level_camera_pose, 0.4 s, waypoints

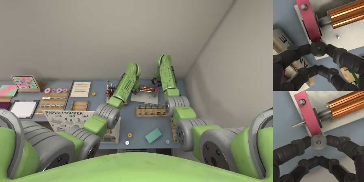R 173 784 488, 0 100 0, -87 0 49, 16, tips 17 -15 146, 18 17 145, -18 4 145, -18 -5 145. L -18 785 423, 0 100 0, 87 0 -49, 16, tips 19 16 145, 18 -16 146, -18 -5 145, -18 5 145. Base. Head 0 62. Camera 895, 0 88 47, 100 0 0
R543696372500600500413500549016t500500500i500500500m500500500r500500500 L496696356500600500587500451016t500500500i500500500m500500500r500500500 B500500500 E500500

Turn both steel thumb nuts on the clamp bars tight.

R544696372500600500424500564001t501531482i500459473m500462469r500538469 L495696357500600501576500435001t500471483i500542472m500539468r500461469
